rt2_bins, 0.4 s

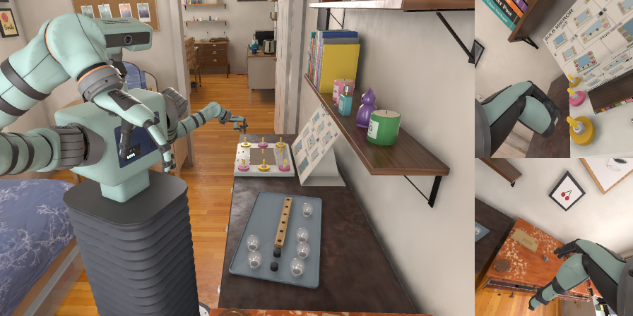R 452 -330 493, 0 0 -100, 100 0 0, 81, tips 13 -10 103, 18 89 104, 3 90 105. L 65 738 106, 29 19 -94, -63 -70 -33, 0, tips 19 -38 68, 14 -40 105, 5 -36 63. Base. Camera 810 -661 713, -44 79 -43, 88 48 -2

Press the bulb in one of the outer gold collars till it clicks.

0 128 128 128 128 128 128 0 128 128 128 128 128 128 128 128 128 127 128 112 128 128 107 255 128 128 128 128 128 128 128 128 128 128 128 128
